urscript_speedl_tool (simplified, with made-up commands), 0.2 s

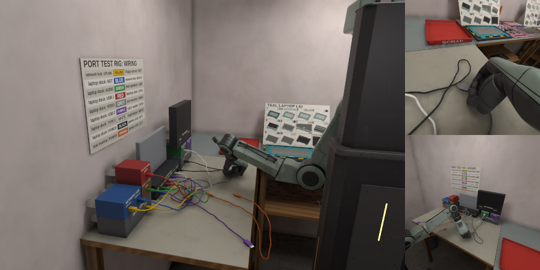R 140 544 1221, -29 90 32, 83 7 56, 0, tips 22 46 129, 25 64 131, 8 53 85, -13 49 76. Base. Camera 545, 0 27 96, 100 -1 0

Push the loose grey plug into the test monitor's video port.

speedl(in_tool([0.019, -0.003, -0.042, 0.00, 0.00, 0.00]), a=5)
rq_move(255)
set_thumb([0.000, 0.000, 0.000])
set_index([0.000, 0.000, 0.000])
set_middle([0.000, 0.000, -0.017])
set_ring([0.000, 0.003, -0.006])
set_base([0.000, 0.000, 0.00])
